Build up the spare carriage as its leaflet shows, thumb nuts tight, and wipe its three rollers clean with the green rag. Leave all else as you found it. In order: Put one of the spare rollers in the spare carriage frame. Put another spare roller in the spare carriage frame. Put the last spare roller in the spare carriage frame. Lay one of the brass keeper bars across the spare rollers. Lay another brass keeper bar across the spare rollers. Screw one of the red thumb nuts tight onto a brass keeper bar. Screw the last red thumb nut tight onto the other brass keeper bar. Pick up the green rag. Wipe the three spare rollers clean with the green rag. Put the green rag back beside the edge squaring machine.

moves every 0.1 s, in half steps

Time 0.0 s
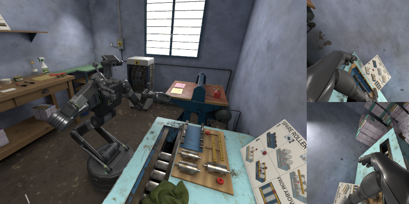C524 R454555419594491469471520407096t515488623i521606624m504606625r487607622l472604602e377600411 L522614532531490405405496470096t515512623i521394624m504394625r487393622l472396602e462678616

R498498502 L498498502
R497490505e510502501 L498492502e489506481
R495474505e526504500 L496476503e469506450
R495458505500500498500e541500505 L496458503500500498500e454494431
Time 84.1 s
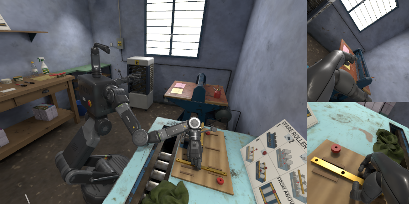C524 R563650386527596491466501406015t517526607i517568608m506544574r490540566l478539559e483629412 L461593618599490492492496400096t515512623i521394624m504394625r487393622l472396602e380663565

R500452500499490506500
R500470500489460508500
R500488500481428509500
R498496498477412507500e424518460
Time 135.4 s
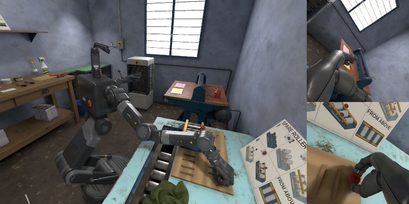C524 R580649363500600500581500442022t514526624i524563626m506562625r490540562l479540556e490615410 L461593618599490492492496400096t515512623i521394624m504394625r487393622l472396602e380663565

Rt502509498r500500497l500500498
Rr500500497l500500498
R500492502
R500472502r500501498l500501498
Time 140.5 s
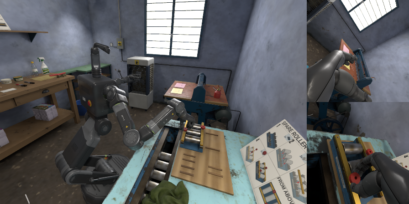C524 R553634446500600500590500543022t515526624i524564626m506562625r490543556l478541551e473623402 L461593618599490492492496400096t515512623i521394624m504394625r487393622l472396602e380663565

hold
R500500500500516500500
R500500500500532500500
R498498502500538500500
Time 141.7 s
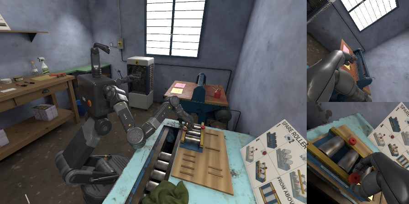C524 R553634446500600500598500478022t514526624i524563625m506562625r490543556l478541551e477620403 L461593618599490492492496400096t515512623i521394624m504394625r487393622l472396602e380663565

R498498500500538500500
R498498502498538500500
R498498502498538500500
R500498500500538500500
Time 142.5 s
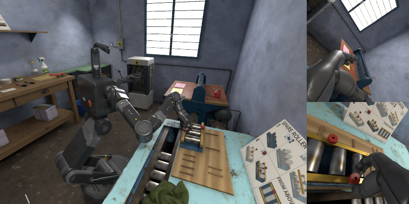C524 R553634446500600500574500432022t514525624i524563625m506562625r490543556l478541551e487611405 L461594618599490492492496400096t515512623i521394624m504394625r487393622l472396602e380663565

Rt500499500i500501500m500501500
Rt500499500m500502500
R500498502t500498500i500502500m500503500
Rt500498500i500503500m500503500
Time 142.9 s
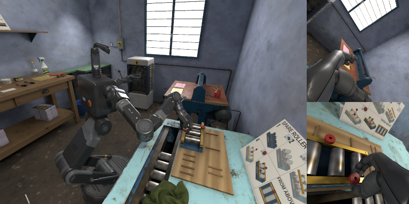C524 R553634445500600500569500428026t514523624i524564626m506564625r490543556l478541551e488610405 L461593618599490492492496400096t515512623i521394624m504394625r487393622l472396602e380663565

Rt501495500i500507500m500507500r500499501l500499501
Rt501493500i500509500m500510500r500497503
Rt501496500m500508500r500498506l501498505
Rt501500500i499504500l501499504
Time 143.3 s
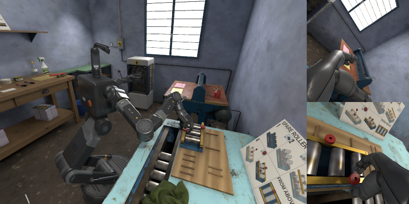C524 R553634445500600500569500428039t515518624i524572626m506572625r490541558l478540552e488610405 L461593618599490492492496400096t515512623i521394624m504394625r487393622l472396602e380663565

Rt500502500r500500503
Rr500500502l500500502
Rr500500502
Rr500500502l500500502
Rr500500502
R499498504r500500502l501500502
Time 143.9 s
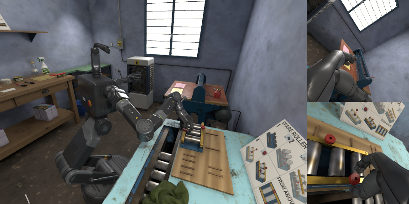C524 R553634446500600500569500428040t515519624i523575626m506574625r490540565l478539558e488610405 L461593618599490492492496400096t515512623i521394624m504394625r487393622l472396602e380663565

R491498511r500500502
R484498516e504486499
R473498506l500500501e490490489
R465498493e477500483
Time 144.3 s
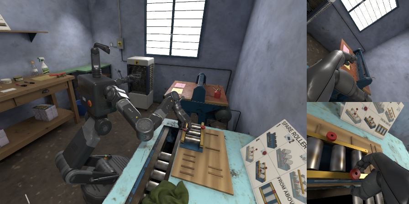C524 R549634447501600500569500428042t515519624i524578626m506574625r490540566l479539559e487608405 L461594618599490492492496400096t515512623i521394624m504394625r487393622l472396602e380663565

R463498493e480502487
R464498505i499495499e489496491
R474498520i499493499e504484499
R486498532i500491499
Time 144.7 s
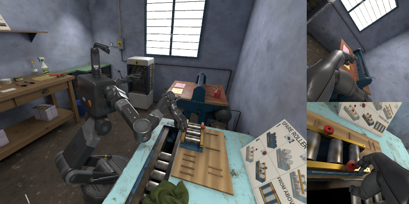C524 R543634447500600500569499427043t515519624i522580626m506574625r490540566l479539560e485607402 L461593617599490492492496400096t515512623i521394624m504394625r487393622l472396602e380663565

R504498542500500500500i501490499
R521496548i501490499
R536496546i504491499
R550496542i507492499
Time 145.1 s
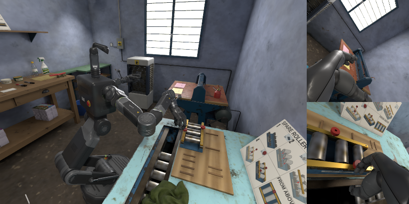C524 R545634454500600499567499426033t515519624i522567624m504568623r490540566l479539560e491600405 L460593617599490492492496400096t515512623i521394624m504394625r487393622l472396602e380663565

R552500523i504502501
R545506502i501504501m502510503
R528506480i500506501m502512504
R510504466m501512504
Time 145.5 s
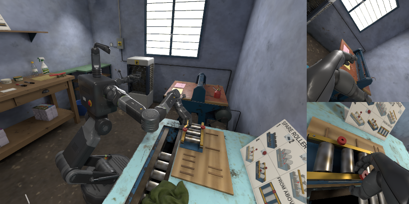C524 R554634455500600499569499428038t515519624i524572625m507572625r490540566l479539560e494596407 L461594618599490493492496400096t515512623i521394624m504394625r487393622l472396602e380663565

R493502461i499503500m501510503
R479498461
R468496470m499501500
R463496481m499496499
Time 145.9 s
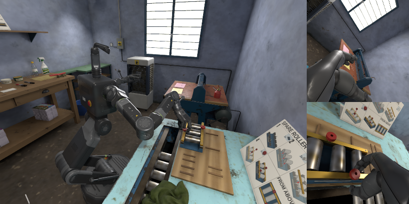C524 R549634447501600500569500427044t515519624i524577625m507580627r490540566l479539560e488605404 L461593618599490492492496400096t515512623i521394624m504394625r487393622l472396602e380663565

R463498493i500498500m499495499e476518487
R464500505e486498490
R474498520i499493500m500498499e504478497
R488498532i499491499e517472504
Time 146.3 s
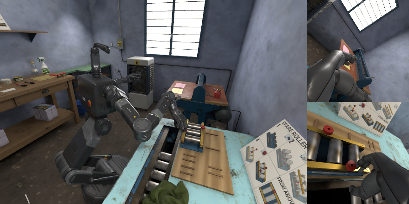C524 R543634447501600500568499427043t515519624i523579626m507575625r490540566l479539560e485606402 L461593617599490492492496400096t515512623i521394624m504394625r487393622l472396602e380663565

R504498542i500490499
R520498546i501490499
R537498548i504490499
R550498544i507491499
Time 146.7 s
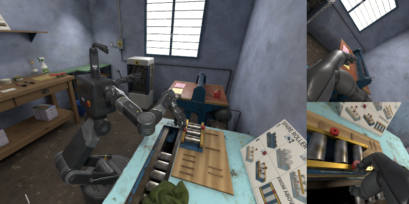C524 R546633454501600499567499426034t515519624i522568624m505569623r490540566l479539560e491598405 L460593617599490492492496400096t515512623i521394624m504394625r487393622l472396602e380663565

R552502525
R542506500i501505501m501508503
R524506481i500506501m501510504
R510504468m501510504
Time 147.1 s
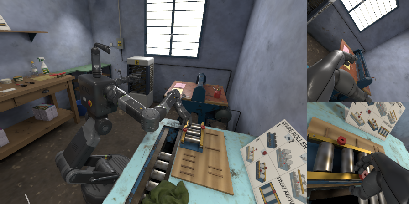C524 R554634455501600500569499428038t515519624i524573625m507571625r490540566l479539560e494595407 L461594618599490493492496400096t515512623i521394624m504394625r487393622l472396602e380663565

R493502463m500509503
R480500460m499507501
R483498476m499502500
Rm499497499
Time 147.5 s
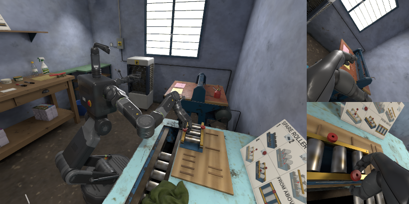C524 R551634448501600500569500428043t515519624i524574625m507580627r490540566l479539560e489602404 L461593617599490492492496400096t515512623i521394624m504394625r487393622l472396602e380663565

R498498502m500495499
Ri499500500
R496498501
R483496492i499499500m500498499
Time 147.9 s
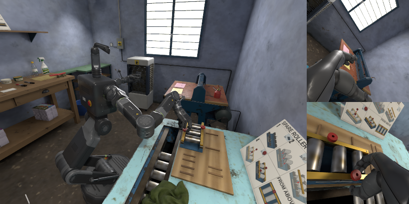C524 R551634448500600500569500427041t515519624i524575625m507576626r490540566l479539560e488602404 L461594618599490492492496400096t515512623i521394624m504394625r487393622l472396602e380663565

R470498486
R462498491
R462498505i499495499e487506492
R472498520i499493499
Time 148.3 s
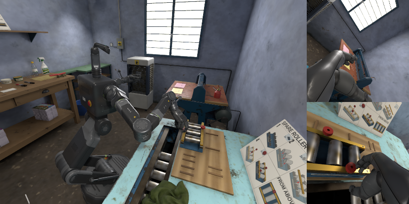C524 R544634446501600500569499427042t515519624i523579626m507574625r490540566l479539560e484606402 L461593617599490492492496400096t515512623i521394624m504394625r487393622l472396602e380663565

R486498532i500492499
R506498542i500491499
R520498546
R536496546i504493500
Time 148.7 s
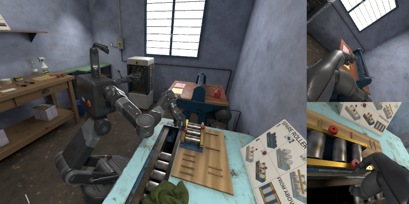C524 R544634453500600500568499426036t515519624i521567624m506573624r490540566l479539560e489601404 L460593617599490492492496400096t515512623i521394624m504394625r487393622l472396602e380663565

R547498536
R547502518i503503501m501506502
R538504499i501504500m501509503
R524504481i500505500m501511504
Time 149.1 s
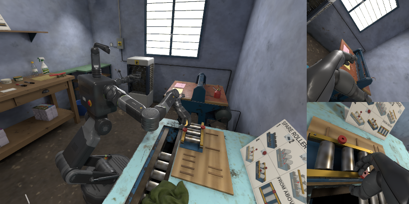C524 R553634456500600499569499427035t515519624i524572625m506568623r490540566l479539560e495594407 L461594618599490493492496400096t515512623i521394624m504394625r487393622l472396602e380663565

R510502472m501512504
R501502478m500512503
R496502488m499508502
Rm499502501
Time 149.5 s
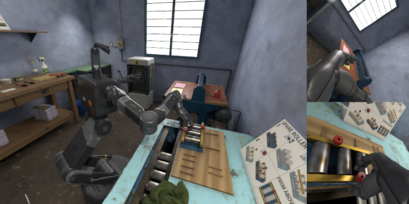C524 R554634452500600500569500427043t515519624i524574625m507581627r490540566l479539560e492597406 L461593617599490492492496400096t515512623i521394624m504394625r487393622l472396602e380663565

Rm500496499
Rm500494498
Rm500495498
R499500490t500501500m500498499
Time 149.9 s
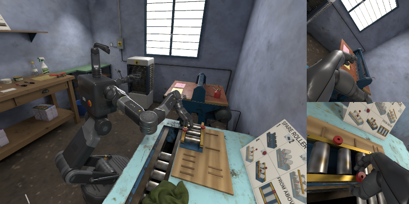C524 R554634452500600500569500427042t515519624i524574625m507578626r490540566l479539560e492597406 L461594618599490492492496400096t515512623i521394624m504394625r487393622l472396602e380663565

R496502468t501505499i500498500m500496499r500500499l500500499
R493504463500500502500t501510499i499496500m499495499r500500497l500500497
Rt501511498i499495500m499494499l501500497
R499500496498500500500t500498500i500499500m500499500r500500501l500500501
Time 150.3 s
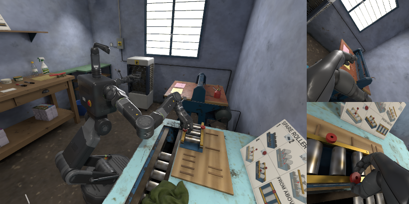C524 R553635446499600500569501428030t516526624i523570625m506572624r490540564l479539557e488603404 L461593618599490492492496400096t515512623i521394624m504394625r487393622l472396602e380663565

Rt499498500
Rt499496501m500500501l500500502
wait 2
R498498500m500499500
Rt500501500
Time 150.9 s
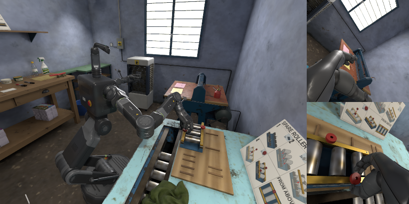C524 R553635446500600500569500427035t515521625i524571625m506572625r490540566l479539559e488603404 L461593618599490492492496400096t515512623i521394624m504394625r487393622l472396602e380663565

hold
hold
R498498502500458500500e468530484
R498498502500416500500
R498500500500398500500e428558471
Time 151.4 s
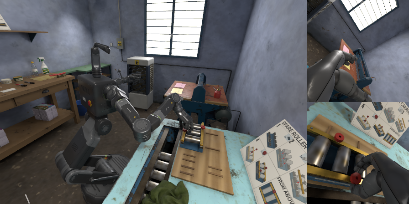C524 R553636446499600500587501450034t515522625i524571625m506571625r490540566l479539559e482608401 L461594618599490492492496400096t515512623i521394624m504394625r487393622l472396602e380663565

R498498500500398500500
R498498500500396500500
R500498502502396500500
R500498502502398500500
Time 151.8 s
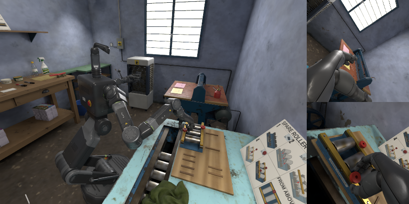C524 R553636446499600499598501521034t515522625i524571625m506571625r490540566l479539559e472616398 L461593618599490492492496400096t515512623i521394624m504394625r487393622l472396602e380663565

R500496502502396500500
R500496502502396500500
R500498502502402500500e531476506
R500498502502438498500
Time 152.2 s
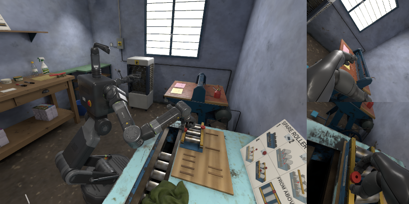C524 R553636446499600499565501576034t515522625i524571625m506571625r490540566l479539559e475614399 L461593618599490492492496400096t515512623i521394624m504394625r487393622l472396602e380663565

hold
hold
R498498502500500500500t500503500i500498500m500497500
Rt500509500i500493500m500491500
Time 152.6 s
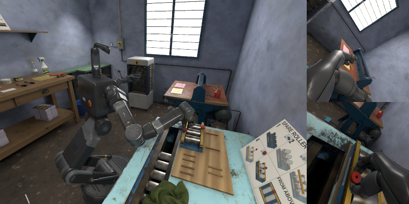C524 R553635446500600500550500587033t515523625i524571625m506571625r490540566l479539559e476613399 L461593618599490492492496400096t515512623i521394624m504394625r487393622l472396602e380663565

Rt500506500i500494501m500495500
Rt501510497i499496499m500496498r500500499l500500499
Rt502520493i499491497m500492496r500500497l500500498
Rt503531487i498485495m500486494l501500497
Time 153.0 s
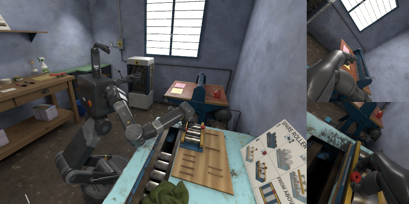C524 R553636446500600500550500587022t515529624i524567625m506565625r490540565l478539558e476613399 L461593618599490492492496400096t515512623i521394624m504394625r487393622l472396602e380663565

Rt503532487i498484495m499486494r500500497
Rt503532487i497483495m499485494r500500497l501501498
Ri497483494r500500497l501501498
Rr500500497l500500498
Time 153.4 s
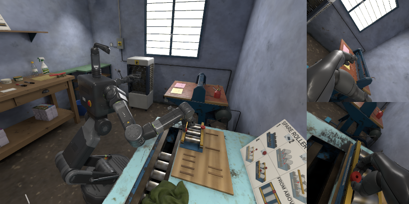C524 R553636446500600500550500587020t515530624i523567625m505564624r490540561l479540555e476613399 L461593618599490492492496400096t515512623i521394624m504394625r487393622l472396602e380663565

Rt504532486r500500497l500500498
hold
Rr500501498l500501498
R500496502498522500500
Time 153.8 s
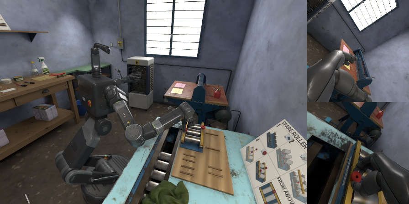C524 R553636446500600500551500586020t515530624i523567625m505564624r490541558l479541552e476613399 L461593618599490492492496400096t515512623i521394624m504394625r487393622l472396602e380663565

R500498502498564500500
R500498502500594500500r499501499l500501499
R500498502500604500500
R500498502500604500500
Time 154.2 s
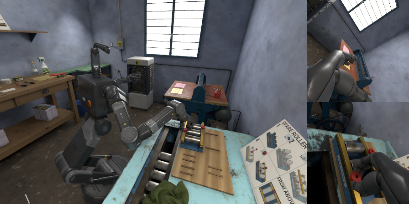C524 R553636446499600500589501546020t515530624i523566625m505564624r490542557l478542551e471616397 L461593618599490492492496400096t515512623i521394624m504394625r487393622l472396602e380663565

R501498504500604498500m500487494r500501499
R503498504498608498500e537470507
R502498502498606500500
R502498502498608500500
